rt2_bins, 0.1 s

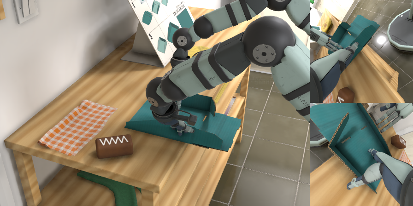R 553 -88 826, 3 -38 -92, 0 92 -38, 81, tips 12 -4 105, 23 120 81, 0 130 84, -15 122 82. L 487 165 838, -1 26 -97, -2 97 26, 20, tips 47 -88 62, 22 -120 82, 6 -121 93, -15 -122 81. Base. Camera 184 941 1502, 35 -77 -53, -91 -40 -2

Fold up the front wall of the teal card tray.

0 128 128 128 128 128 128 0 128 128 128 128 128 128 128 127 129 128 128 128 128 125 124 128 128 128 171 128 128 128 128 128 128 127 127 126 128 128 129 128 128 128
